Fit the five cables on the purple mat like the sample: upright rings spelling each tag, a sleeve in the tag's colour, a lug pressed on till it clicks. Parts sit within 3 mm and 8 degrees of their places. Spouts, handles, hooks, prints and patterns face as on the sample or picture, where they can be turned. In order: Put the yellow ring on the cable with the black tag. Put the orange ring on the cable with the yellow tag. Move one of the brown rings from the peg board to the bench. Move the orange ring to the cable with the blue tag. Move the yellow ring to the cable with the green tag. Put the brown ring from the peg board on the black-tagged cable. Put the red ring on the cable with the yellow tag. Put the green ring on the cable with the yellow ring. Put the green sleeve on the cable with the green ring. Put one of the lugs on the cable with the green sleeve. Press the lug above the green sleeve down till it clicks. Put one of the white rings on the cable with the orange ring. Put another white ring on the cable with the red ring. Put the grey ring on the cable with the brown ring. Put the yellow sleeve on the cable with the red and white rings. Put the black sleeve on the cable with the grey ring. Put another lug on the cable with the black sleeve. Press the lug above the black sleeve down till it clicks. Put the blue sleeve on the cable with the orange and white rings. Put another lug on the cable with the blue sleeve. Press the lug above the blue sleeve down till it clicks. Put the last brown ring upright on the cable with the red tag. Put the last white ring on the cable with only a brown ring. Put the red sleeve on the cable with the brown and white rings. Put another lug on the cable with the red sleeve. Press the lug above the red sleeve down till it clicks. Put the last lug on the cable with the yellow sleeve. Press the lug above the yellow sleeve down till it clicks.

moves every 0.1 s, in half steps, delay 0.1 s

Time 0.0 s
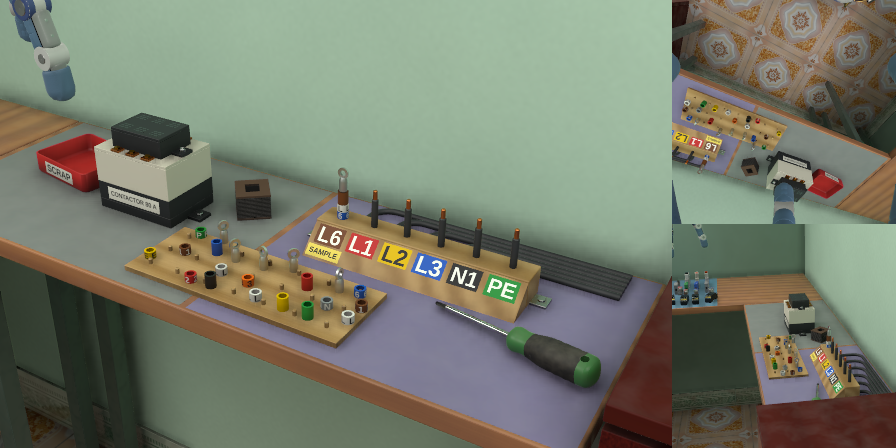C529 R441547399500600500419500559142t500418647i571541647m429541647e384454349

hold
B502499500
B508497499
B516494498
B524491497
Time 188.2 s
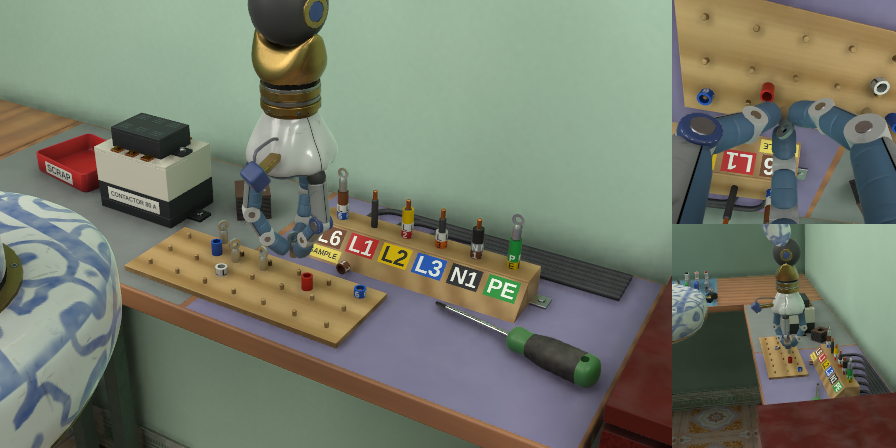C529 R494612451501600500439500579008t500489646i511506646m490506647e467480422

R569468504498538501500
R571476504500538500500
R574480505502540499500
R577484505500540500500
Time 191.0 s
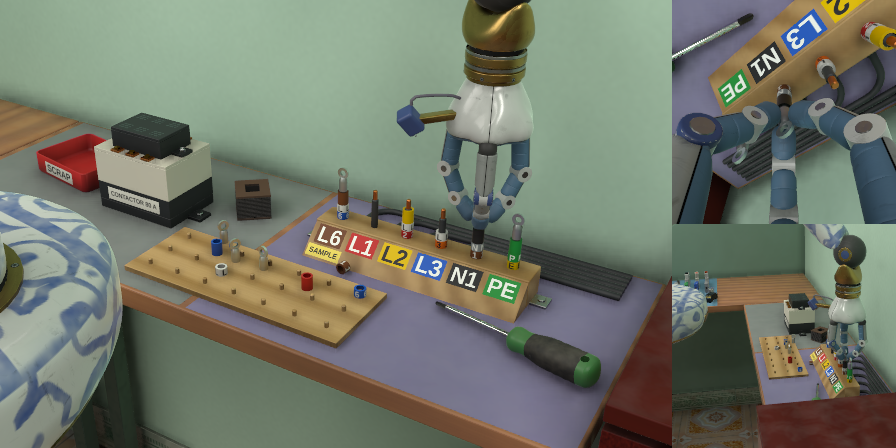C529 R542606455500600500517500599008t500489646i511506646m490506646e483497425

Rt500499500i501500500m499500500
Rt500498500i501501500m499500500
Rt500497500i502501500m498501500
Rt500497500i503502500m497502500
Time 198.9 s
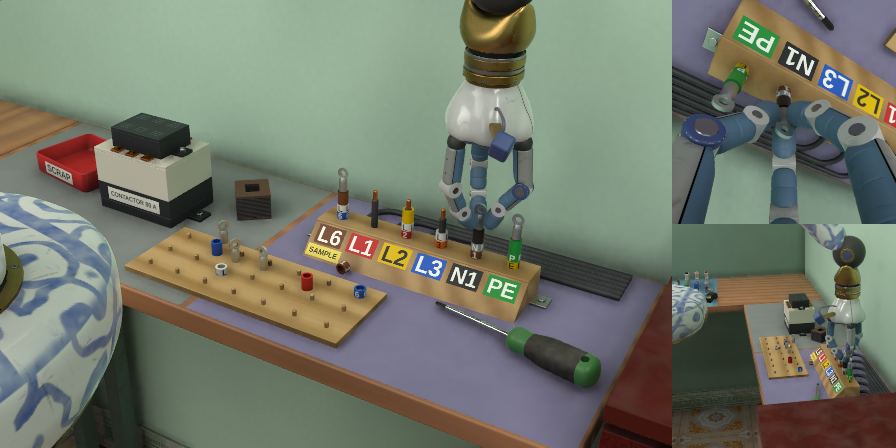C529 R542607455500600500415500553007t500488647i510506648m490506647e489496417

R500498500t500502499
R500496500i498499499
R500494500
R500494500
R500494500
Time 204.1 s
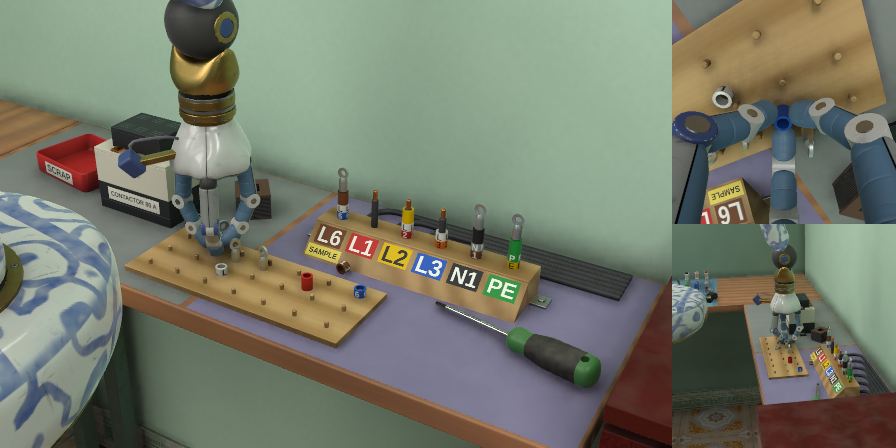C529 R470622468500600500498500600010t500486646i511506646m489506646e449487438

R502484499m501500500
R509470499500498500500
R522454498500496500500
R550444492500492500500
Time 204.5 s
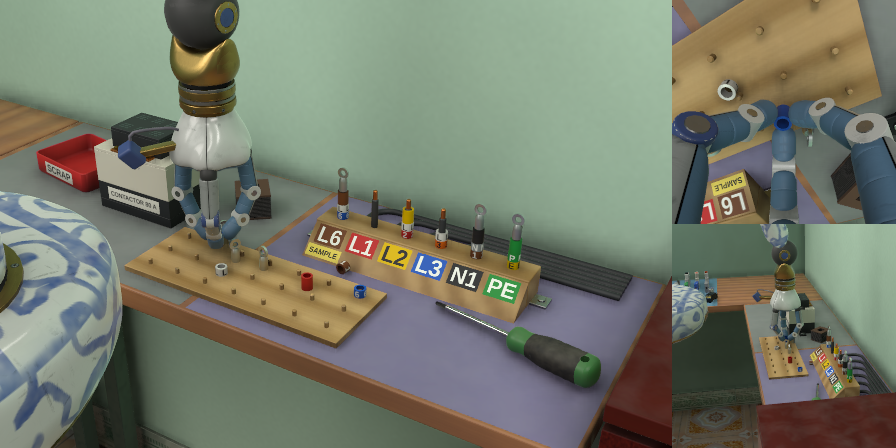C529 R470619468500600500498500600011t500486646i511506646m488507647e449484436

R579444490500488500500
R597454488500486500500
R604466488498484501500
R607476486500484500500
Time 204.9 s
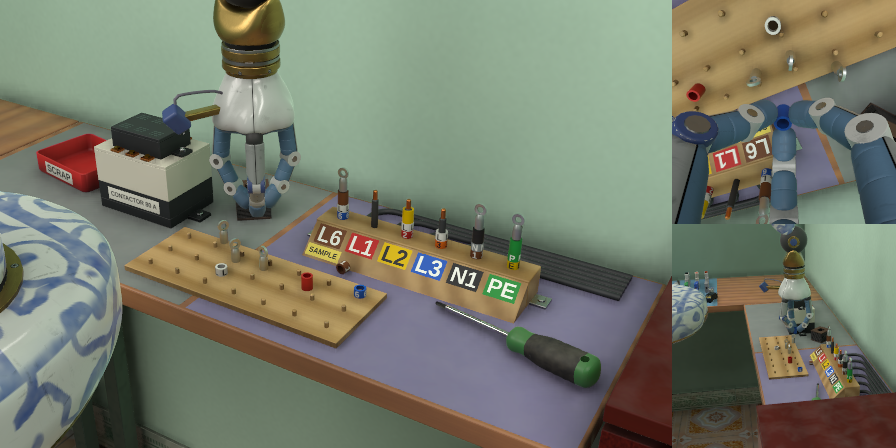C529 R485608466500600500490500599011t500486646i511506646m488507647e454479429

R610482487500484500500
R610486487500484500500e550522489
R608490488499484498500e550528492
R609492485499486498500e555532489
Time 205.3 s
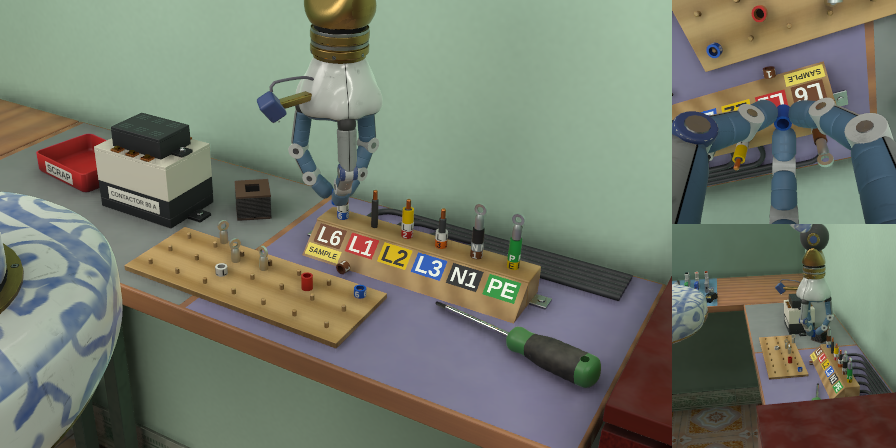C529 R507603464499600500478500598011t500486646i511506646m488507647e466482426

R607494486502486499500i500499500e556534488
R591498490502490499500e548532490
R567500493502494499500e536528494
R536500496e518516495
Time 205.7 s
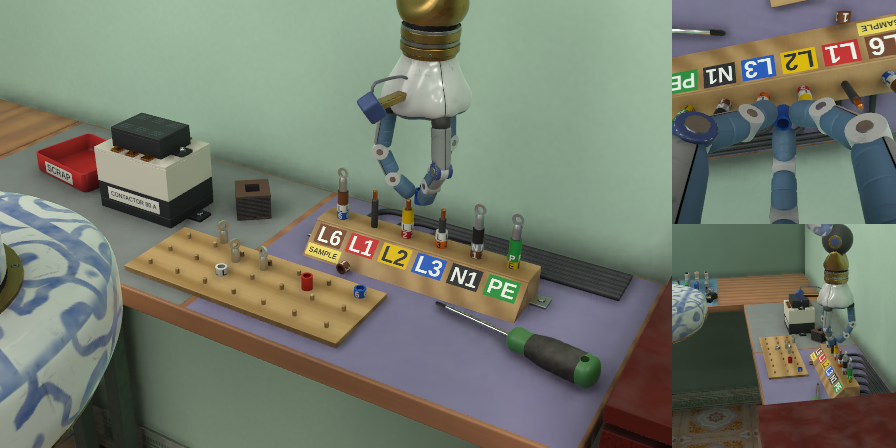C529 R529602461499600500469500595011t500486646i511506646m488507647e477489424

R512500497
Ri499500500
R500498500499500498500
hold
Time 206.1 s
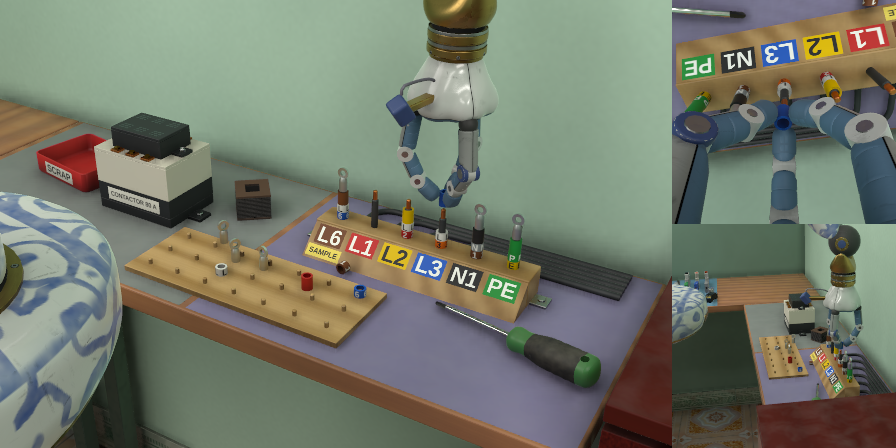C529 R533602460500600500468500595011t500486646i512506647m489507647e480491423

R498500501i499499499
hold
hold
R498504501t500504498i495497497m505497497
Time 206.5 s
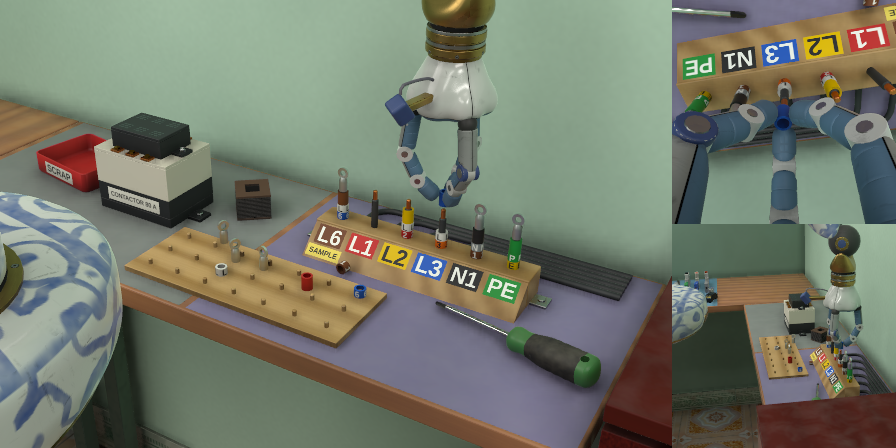C529 R533602460500600500468500595011t500486646i511506646m489507647e480491423

R498508501t500509496i489494494m511493494
R498510501t500513493i484490490m516490489
R500512500i484491490m516491490
R500514500t500512494
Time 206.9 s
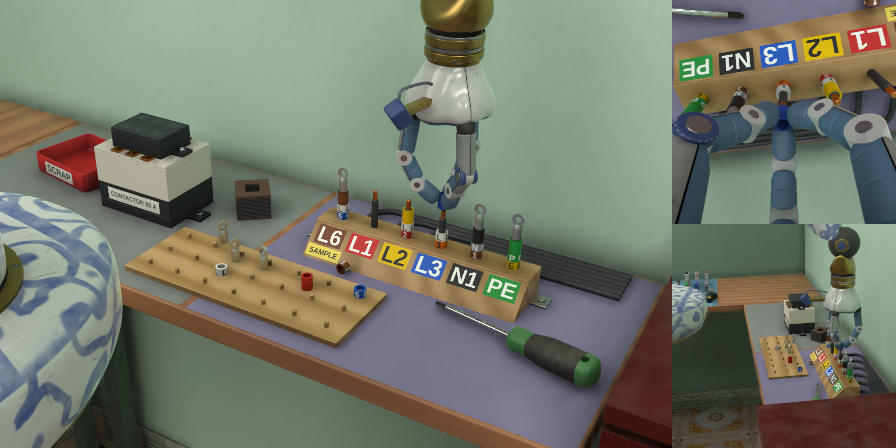C529 R533604461500600500468500595007t500488646i510506645m490506646e480492424

R500518500
R500520500
R500524500i485491491
R500526500
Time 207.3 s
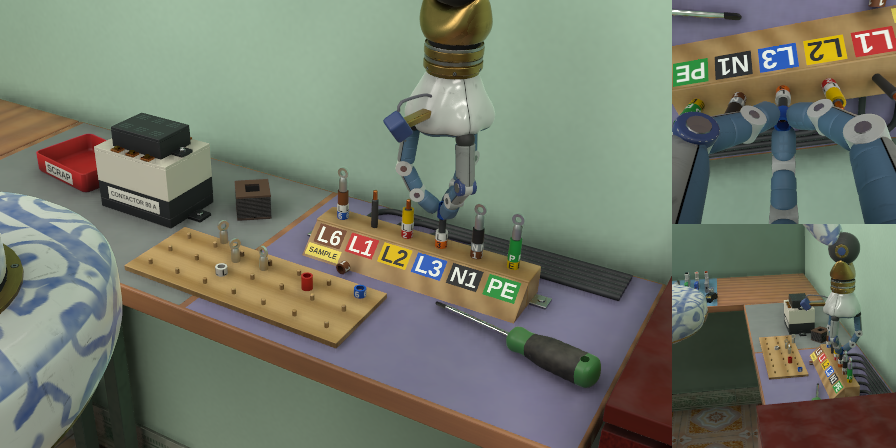C529 R533607461500600500468500595007t500488645i509506645m490505645e481494425

R499526498
R499518498
hold
hold
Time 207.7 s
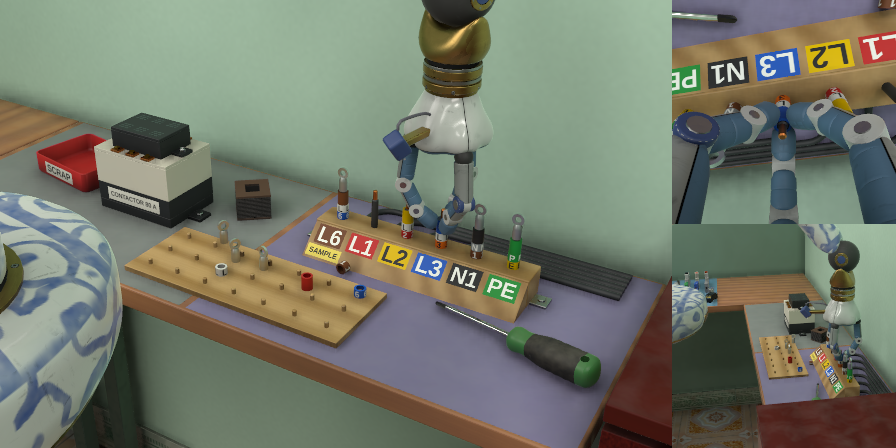C529 R533611461500600500468500595007t500488645i509505645m490505645e482497425

R500502500t500509495i489493493m512493493
Rt500503499i496497498m504498498
R500500500t500499500i501500500m499500500
R502494499t500499500i501501500m499501500
R502474499t500498500i501501500m499501500
R497452499500498500500i501501500m499501500
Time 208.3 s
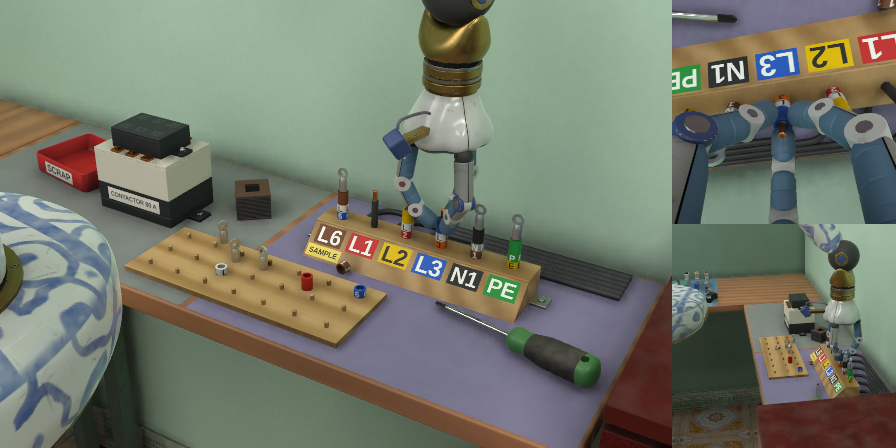C529 R533611461500600500468500595010t500486646i511506646m488506646e482496425

R480448498500492500500i501501500
R460462500500484500500t500499500i503501500m498501500
R441482500500472500500t500498500i503501500
R428500498500464500500i503501501m498501501
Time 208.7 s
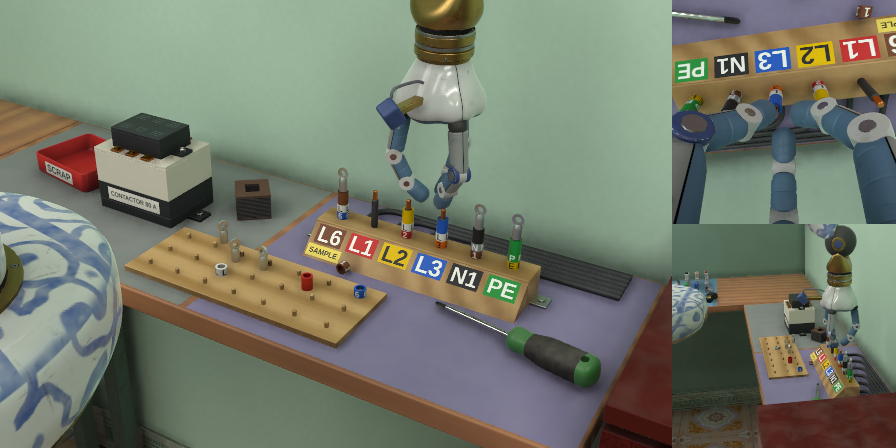C529 R529602460500600500463500593013t500485646i512507646m487507646e478489423

R423512499500460500500t500499501m498501501
R423518499499460503500i501501501
R423522499499458503500
R425524501498458501500
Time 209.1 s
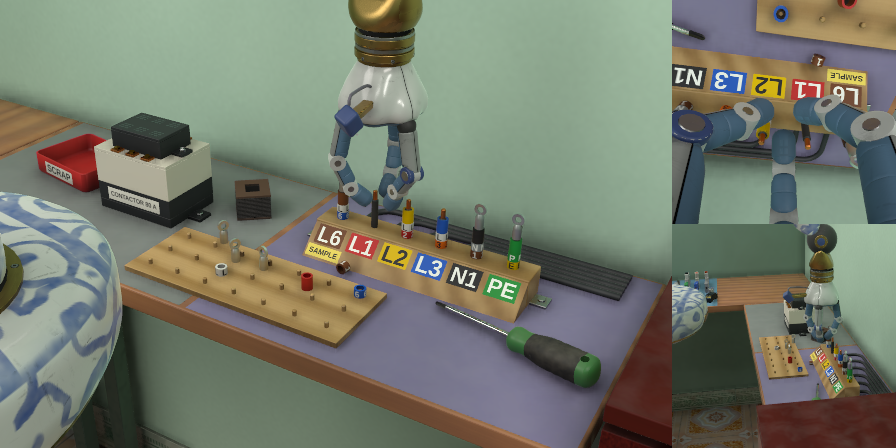C529 R514604460501600500439500579017t500483647i515508647m486508647e472483421

R426524500500460500500
R426526500500460500500
R427528497501460502500
R428528498499462503500
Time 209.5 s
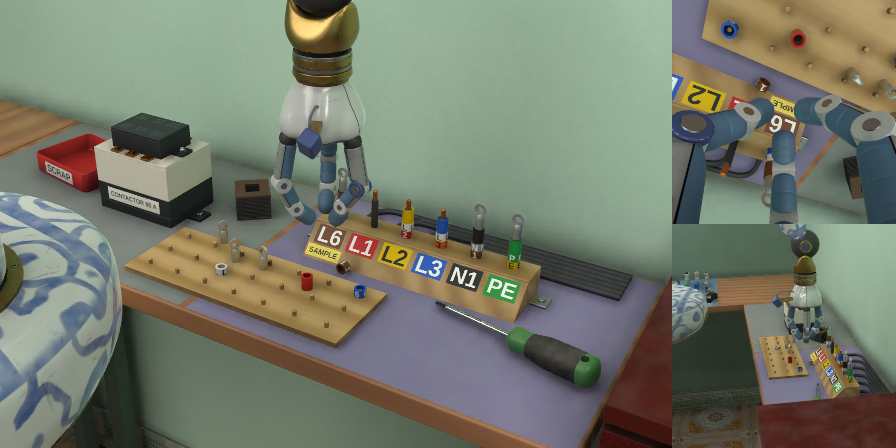C529 R499609460501600500419500558018t500483647i515508647m485508647e469481422

R435526499500470500500
R445522499500480500500
R468512499500490500500
R490504499
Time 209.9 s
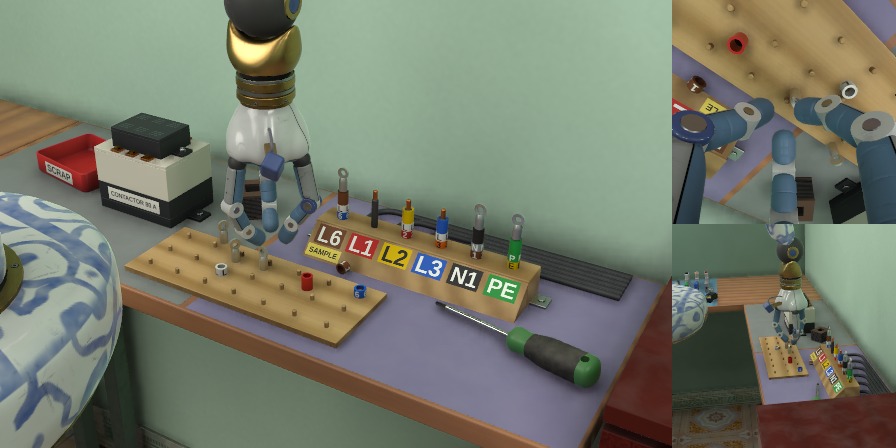C529 R485615459500600500408500539018t500483647i515508647m485508647e465481425

hold
hold
R500510500
R502522499
R502530499
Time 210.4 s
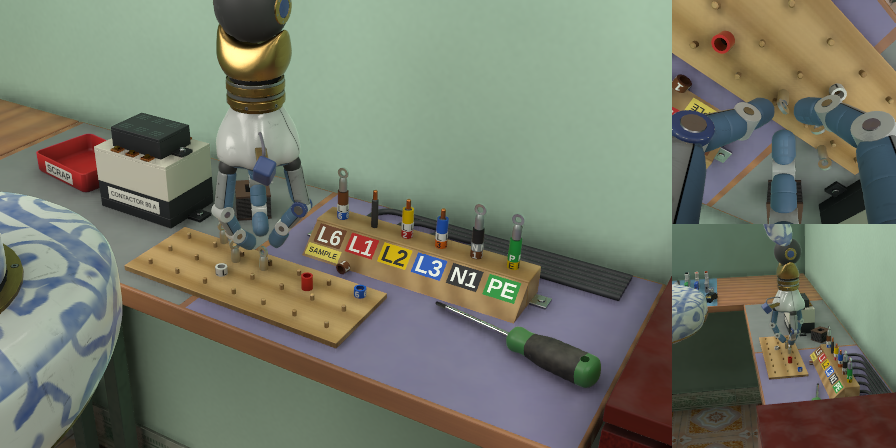C529 R484616459500600500407500537018t500483647i515508647m485508647e465482426

R502530499
R500522500
R500514500
hold
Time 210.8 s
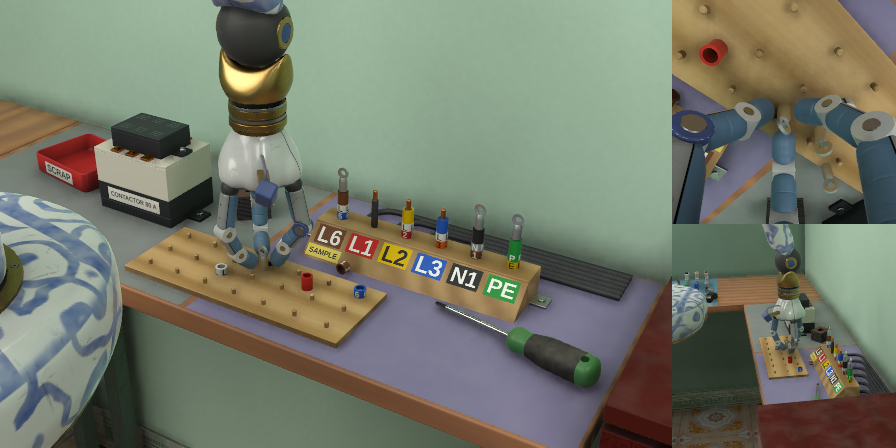C529 R484622459500600500407500537018t500483647i515508647m485508647e467486429

R500502500
hold
hold
Rt500506500i495497500m504498500
hold
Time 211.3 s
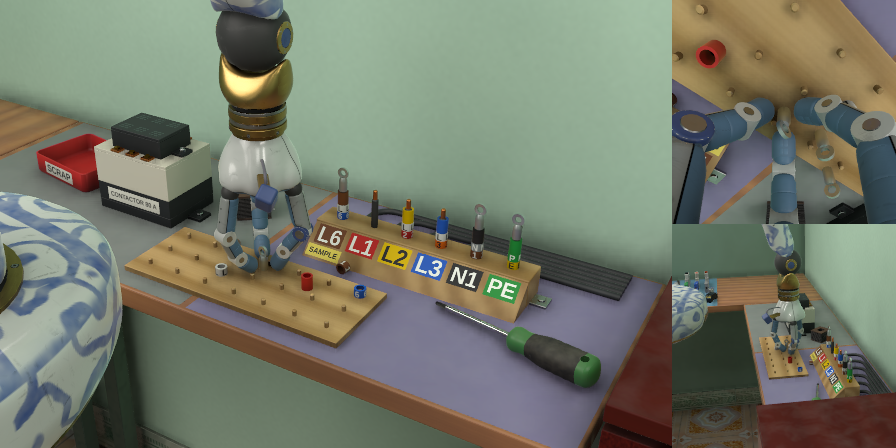C529 R484623459500600500407500537018t500483647i515508647m485508647e467487429

Rt500506500m505498500
Rt500506500i495497500m505497500
Rt500501500i499499500m505497500
Rt500502499i498499499m502499499
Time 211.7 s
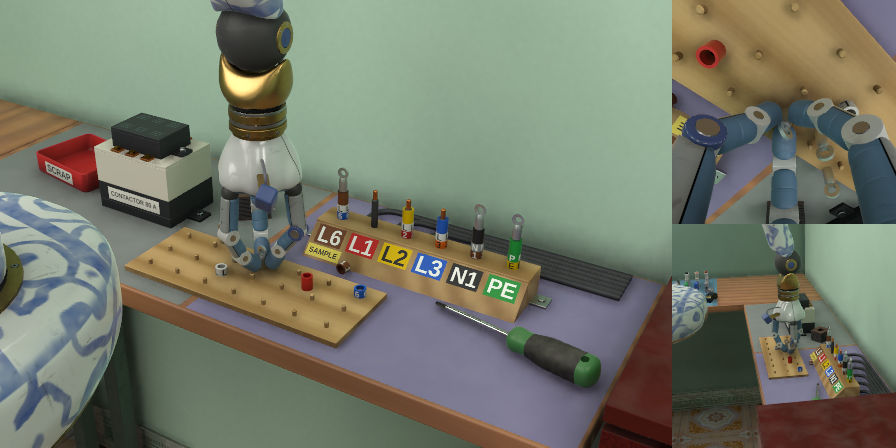C529 R484623459500600500407500537007t500490648i510506648m489506647e467487429

hold
R500498500m501500498
R500492500
R500488500
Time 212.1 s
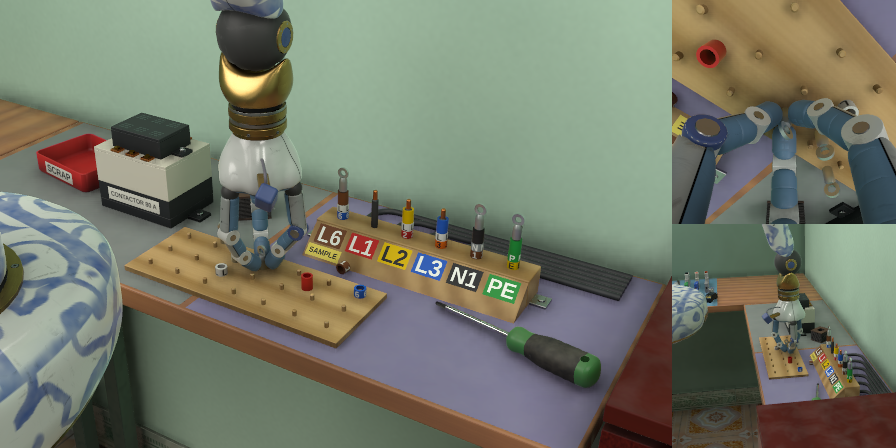C529 R484622459500600500407500537007t500490647i511506647m489506647e467486429

R507480500
R522470500
R545462500500496500500e510484475
R571458500500490500500e523488469
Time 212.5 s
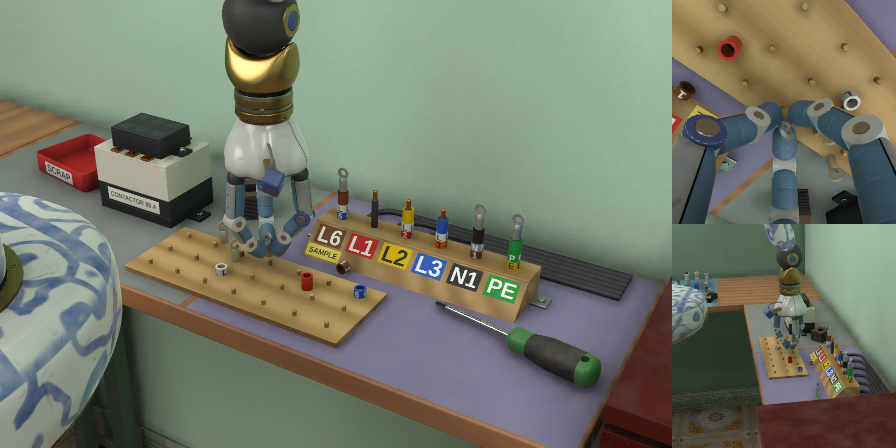C529 R487617459500600500407500537007t500490647i510506647m489507647e467484427

R589456502500486500500e533496467
R596460503500486500500
R599466503500486500500
R600468500500486500500
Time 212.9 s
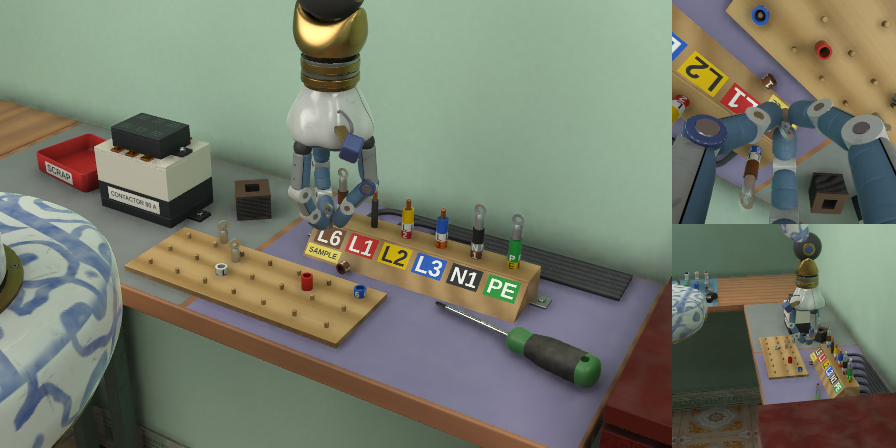C529 R505609460500600500404500528007t500490647i510506647m489507647e473483420

R601470502500486500500
R600474500500488500500
R588482501500490500500
R569492501502494499500
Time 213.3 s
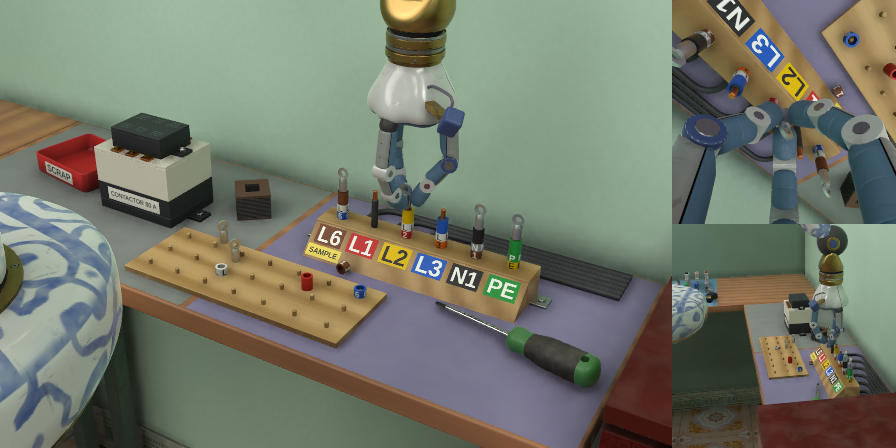C529 R526603460499600500402499519007t500490647i510506647m489507647e482487416

R543498501501496497500
hold
R503500501
hold
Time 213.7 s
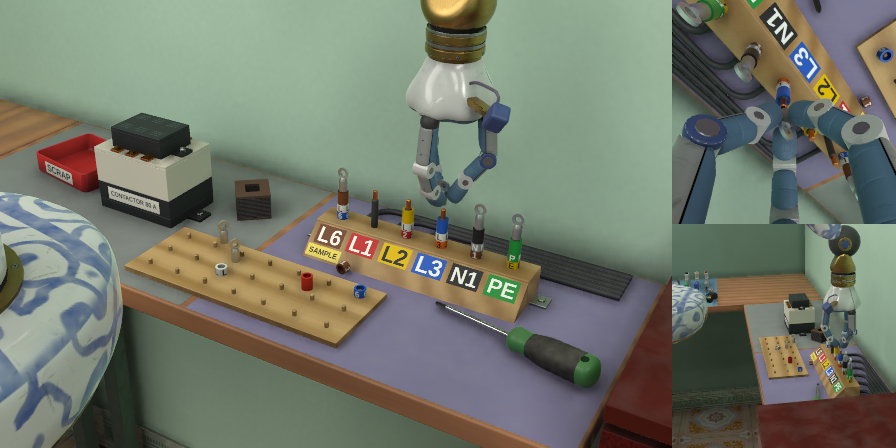C529 R533602461500600500401500516007t500490647i510506647m489507647e487492415

hold
R502500499
R503502498500498500500
R503504498
R501506497500498500500
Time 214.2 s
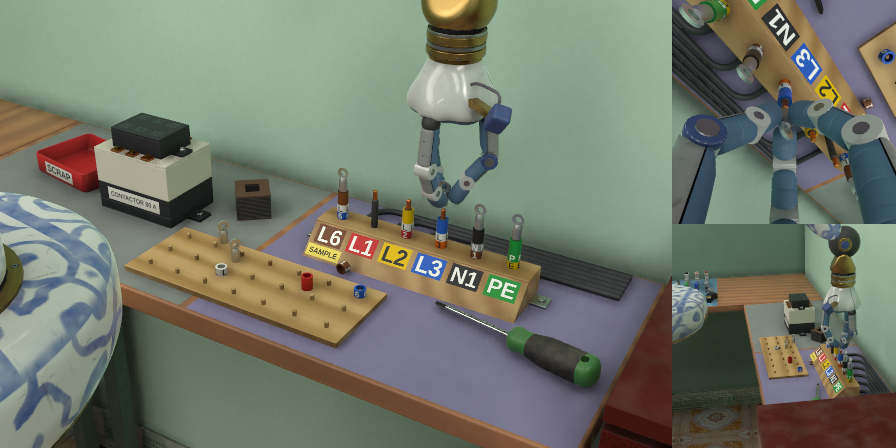C529 R534603460500600500401500516007t500490647i510506647m489507647e487492415

R499508498
R500510500
R500512500
R500514500
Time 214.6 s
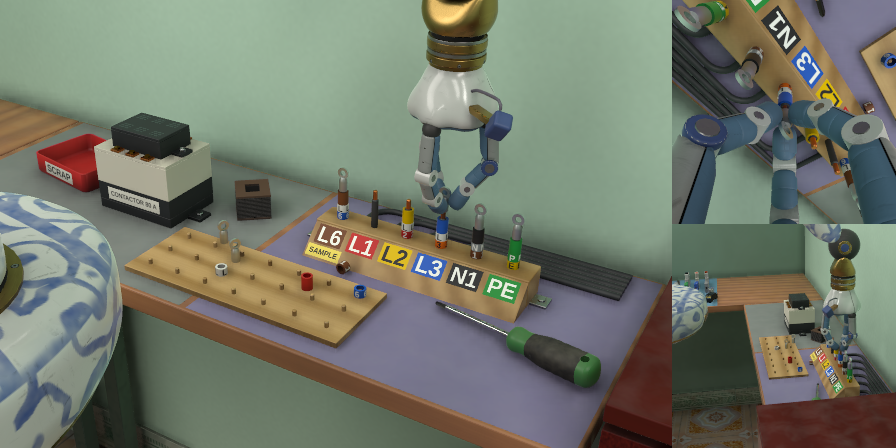C529 R534605460500600500401500515007t500490647i510506647m489507647e488493415

R500510500
hold
hold
Rt500501500m501499500
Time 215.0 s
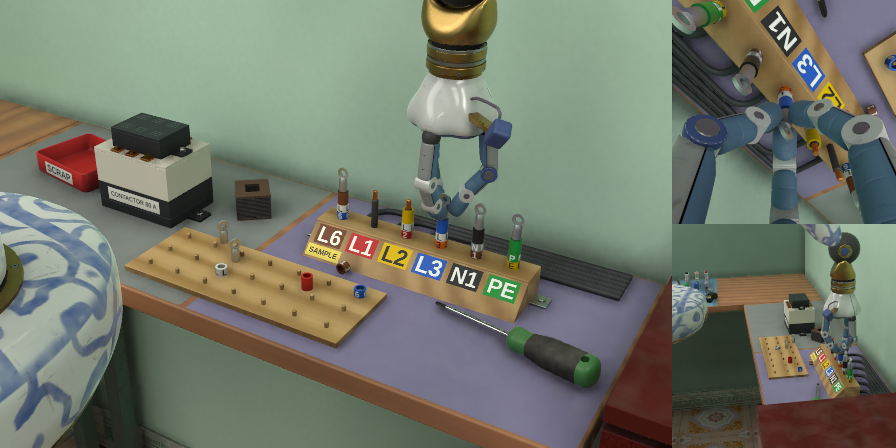C529 R534606460500600500401500515007t500490647i510506647m489507647e488494415

Ri499500500
Rt500499500i501500500m499500500
Ri501501500m499501500
Rt500498500i502501500m498501500
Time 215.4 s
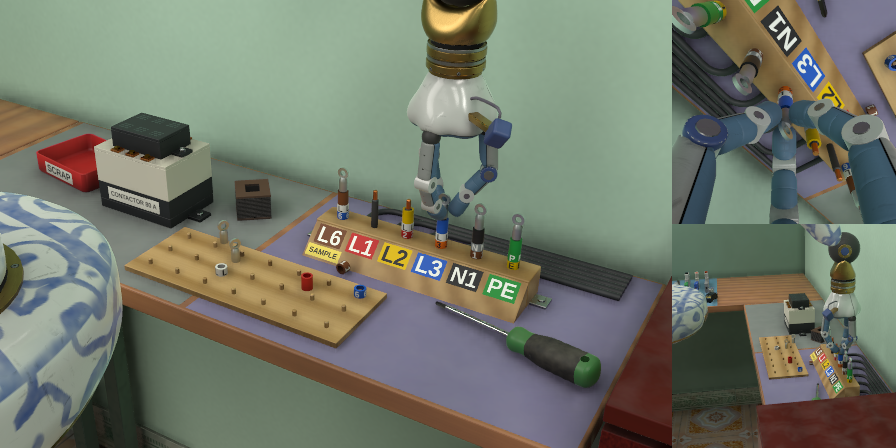C529 R534606460500600500401500515009t500489647i511507648m489507647e488494415

Rt500497500i503501500m498502500
Rt500493500i505502500m495503500
Rt500495499i503502499m497501499
Ri502501499
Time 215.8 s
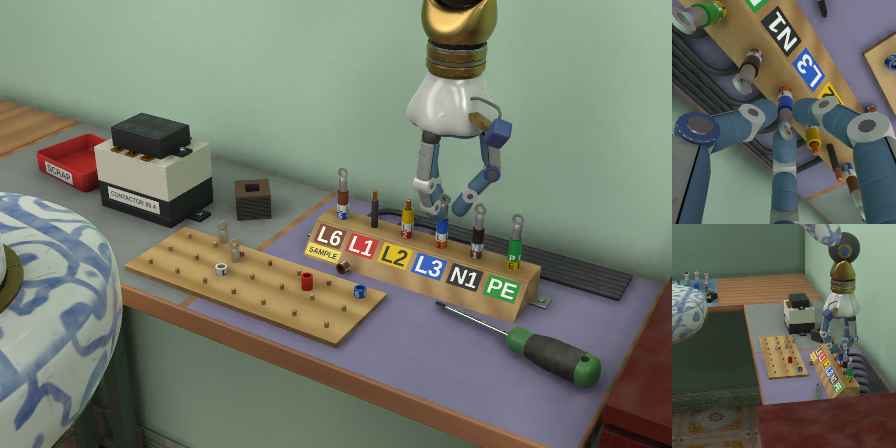C529 R534606460500600500401500515017t500484647i514508647m486509647e488494415

hold
hold
R500496500
R500492500500502500500
R500486500500514500500
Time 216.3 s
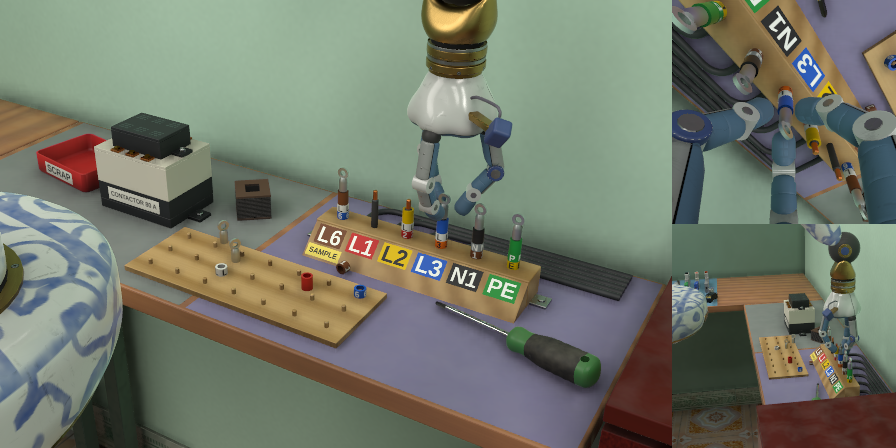C529 R534606460500600500401500515019t500483646i515509646m485509646e488494415

R498480501500528500500
R498480501500536500500
R498480501500538500500
R498482501500538500500
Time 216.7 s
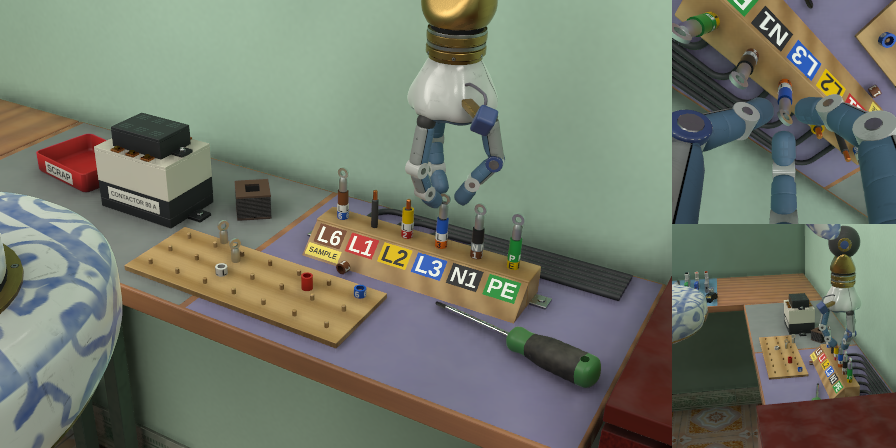C529 R534602460500600500406500535019t500483646i515509646m485509646e486492416

R497484499500536500500
R499490498500522500500
hold
hold
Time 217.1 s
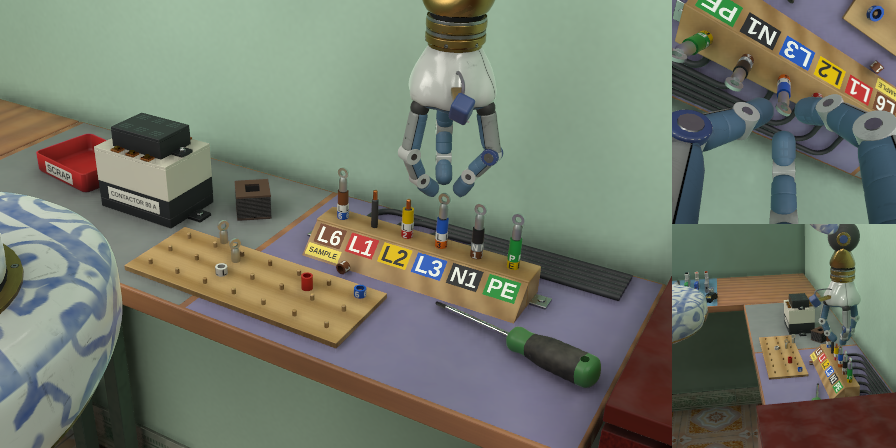C529 R533599460500600500415500553019t500483646i515509646m485509646e484490416

hold
Rt500505500i496498500m503498500
hold
Rt500505500i496498500m504498500
Rt500505500i496497500m504498500
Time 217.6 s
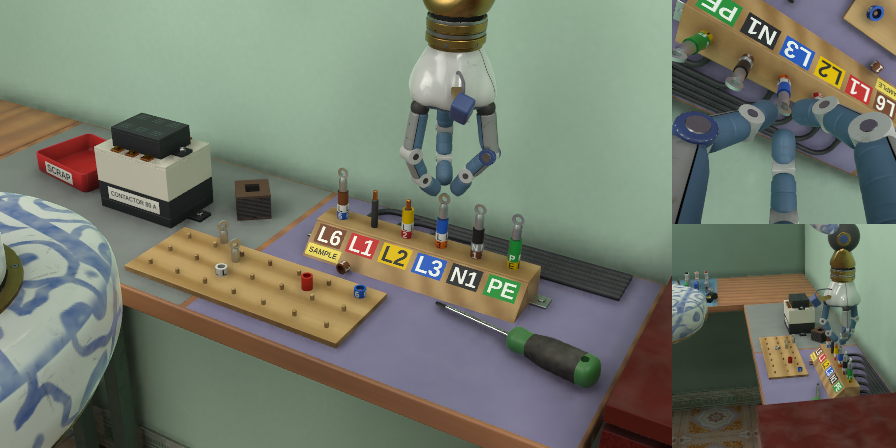C529 R533599460500600500415500553012t500487646i512507647m487507646e484490416

Rt500505500i496497500m504498500
Rt500505500i496497500m504498500
Rt500505500i495498500m504498500
Rt500504500i495498500m504498500
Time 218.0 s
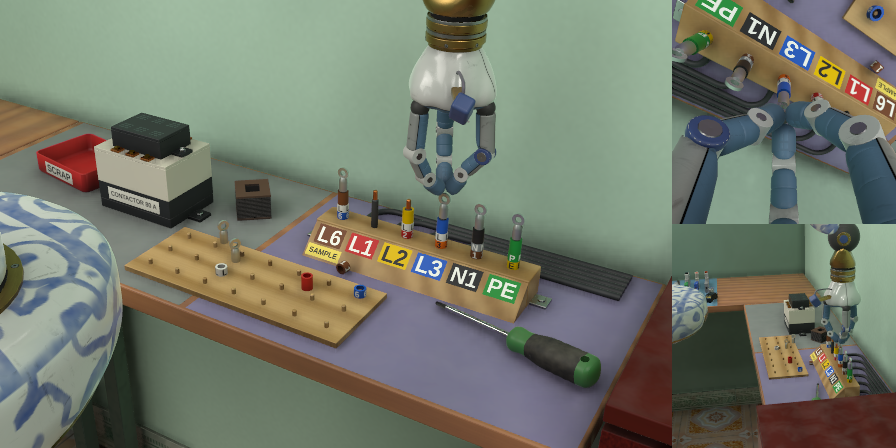C529 R533599460500600500415500553002t500492647i508505647m491505646e484490416

R500502500i495497500m504498500
R501506502500502500500i496497499m505497500
R501510502t500505497i494496496m505497497
R500514500t500506497i493496495m506497496
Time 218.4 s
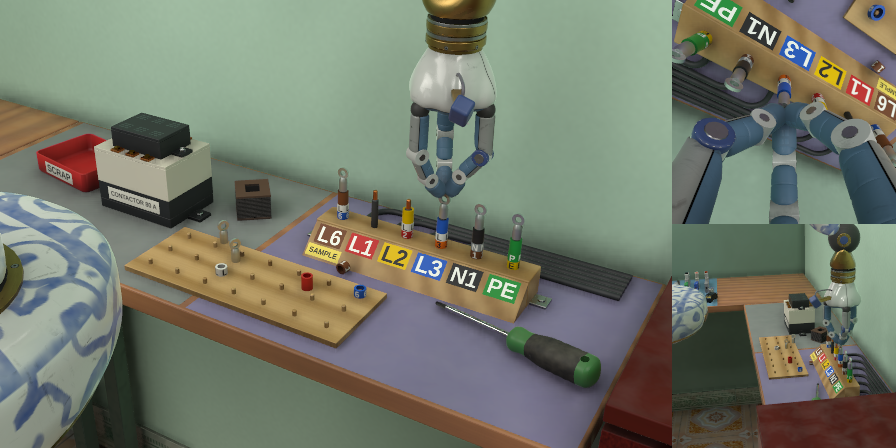C529 R533600461500600500415500553000t500493648i507504648m493504648e484490417

R499518498i493496496m505497496
R499522498t500507497i492495495m507496496
R497526499i493495496
R498530501
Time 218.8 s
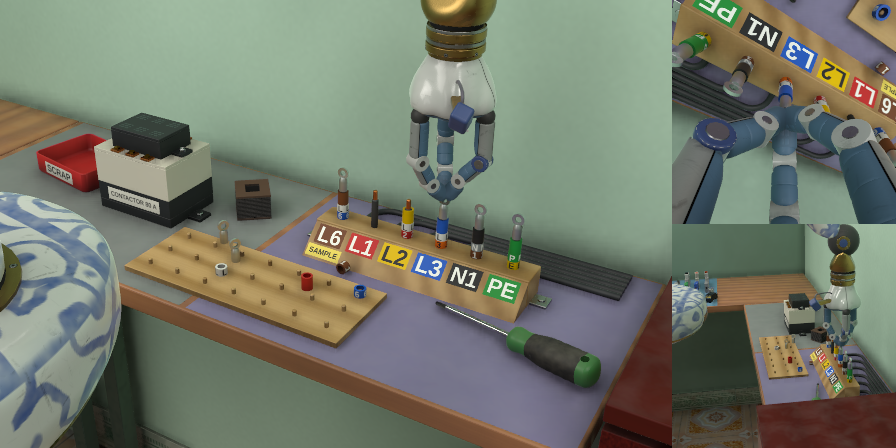C529 R534602460501600500415501553000t500496646i504503646m494504646e485491417

R498532501
hold
R494522502
R490506504i489495494m509497495
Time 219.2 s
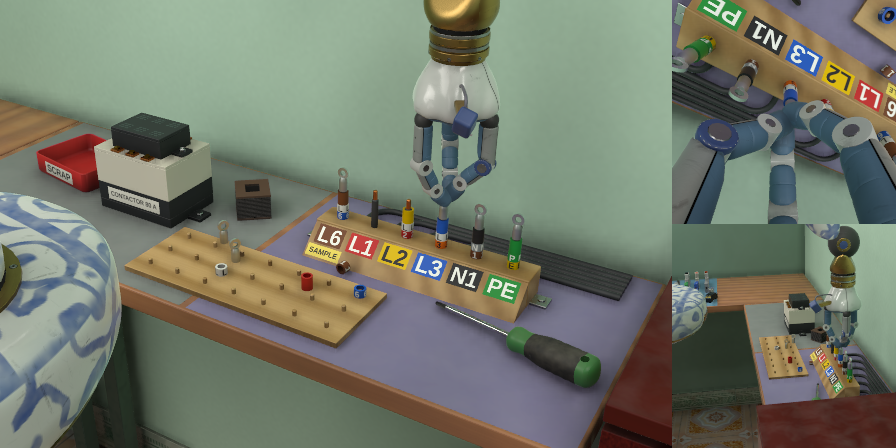C529 R535603460501600500416501554000t500500644i507503647m493502646e485492417

R492496505t500504499i487494493m510496495
R493488504t500506498
R495486503t500504498i489496494m507498496
R497490502i488496494m508497496
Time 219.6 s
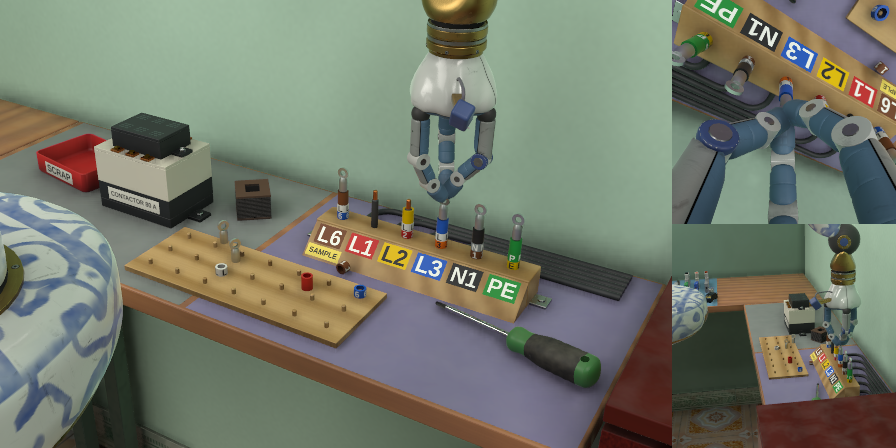C529 R533601461501600500415501553000t500498646i509503648m493503647e484491417

Ri487495493m509495495
Rt500506497i485493492m511494494
Ri484493491m513493493
Rt500505497i486494492m511494493
R499504498t500497499i494499495m504498496
R499512498t500488500i503504497m496502498e500506507
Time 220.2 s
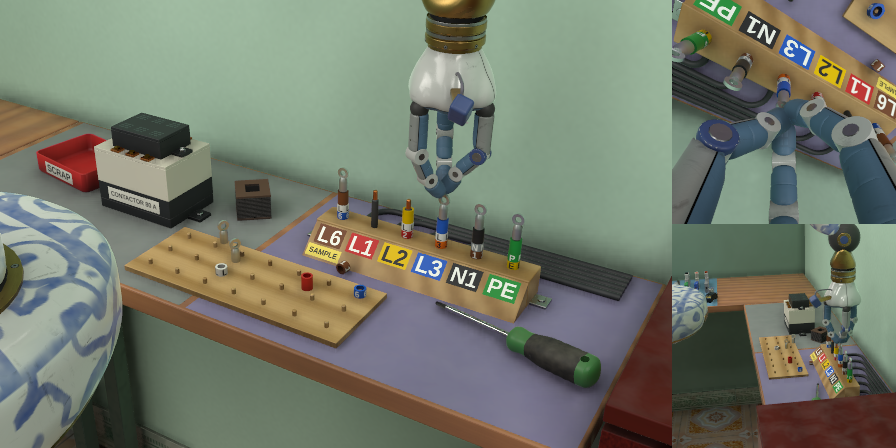C529 R533600461500600500415500553000t500498646i509503649m492505648e484490417

R500522500t500485501i506506498m493505499e502512511
R500528500t500488502m494504500e506516510
R502528499t500494501
R502520499
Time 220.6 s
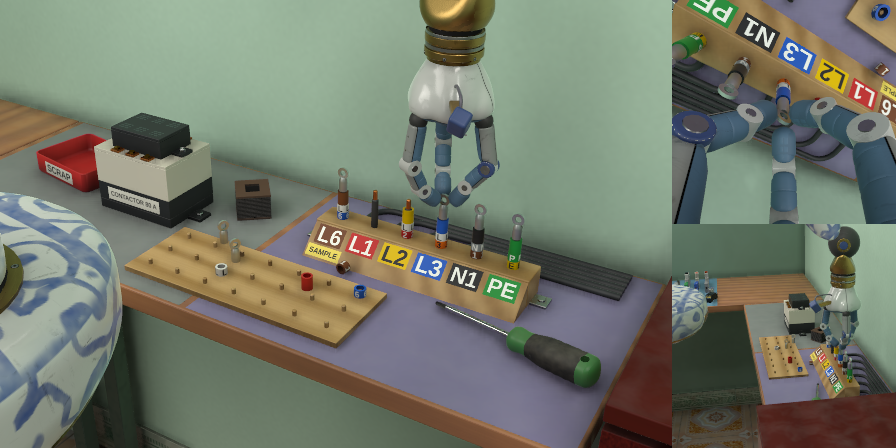C529 R533604461500600500415500553015t500484646i513508646m487508646e485492418

R500510500
hold
hold
hold
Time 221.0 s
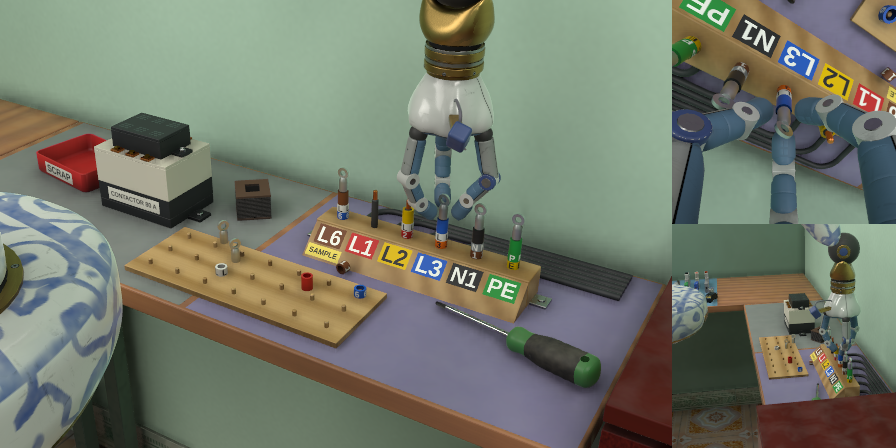C529 R533607461500600500415500553019t500482646i515509646m485508646e485494419

Rt500505500i496498500m504498500
hold
Rt500505500i496497500m504498500
Rt500505500i496497500m505498500
Rt500505500i496497500m504498500
